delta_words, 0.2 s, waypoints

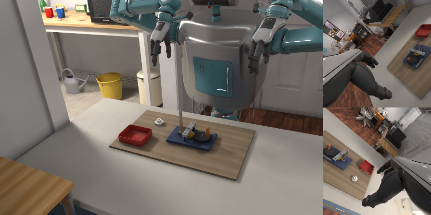R -28 368 1066, 0 100 0, -57 0 -82, 56, tips 15 -2 124, 16 94 125, 6 44 75. L 276 328 835, 0 100 -1, 63 1 78, 82, tips 15 2 124, 21 -95 126, 4 -95 125. Base. Camera 614, -4 48 88, 100 7 0

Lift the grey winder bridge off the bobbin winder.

R right 0 close 29t500521500i500479500m500500501 L left 50 down 20 away 10 tipnear 2 cw 17 tipright 1 close 36t500480500i500518500m500519500 B500500500
